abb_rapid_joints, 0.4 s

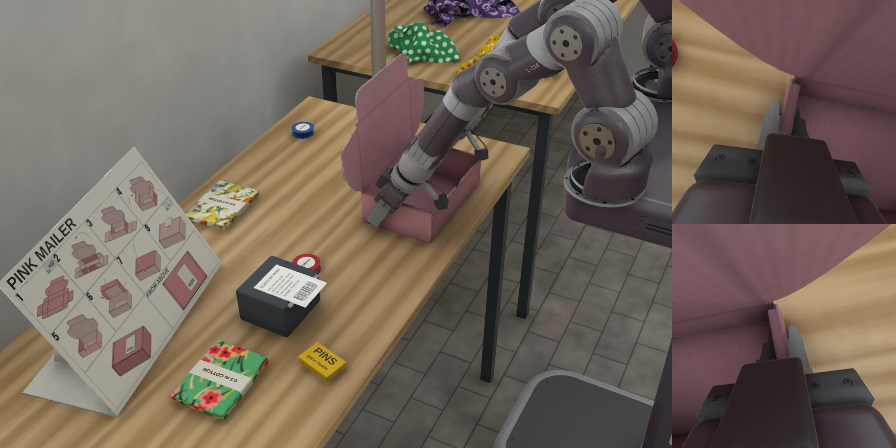R joints -12 29 87 35 -90 8 102, 527 -120 26, 50 -4 -87, -2 -100 3, 15. L joints -11 28 89 33 -84 8 93, 527 128 26, 50 5 -87, 2 -100 -5, 15. Torso joints 778. Base. Camera -181 1364 1076, 44 -67 -60, -85 -52 -5
T_ROB_R: MoveAbsJ [-12.3,29.1,86.9,35.3,-90.5,8.3,101.6], vmax, fine, tool0;
T_ROB_R: g_MoveTo 14.8;
T_ROB_L: MoveAbsJ [-11.3,28.3,89.4,32.5,-84.1,8.3,93.4], vmax, fine, tool0;
T_ROB_L: g_MoveTo 15.1;
Set_torso [777.6];
Set_base [0.0,0.0,0.0];

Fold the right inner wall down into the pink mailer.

T_ROB_R: MoveAbsJ [-12.5,23.8,87.3,39.8,-89.1,9.0,100.3], vmax, fine, tool0;
T_ROB_R: g_MoveTo 39.4;
T_ROB_L: MoveAbsJ [-11.9,19.9,87.9,41.8,-81.1,9.8,91.0], vmax, fine, tool0;
T_ROB_L: g_MoveTo 39.3;
Set_base [-0.1,0.2,0.0];
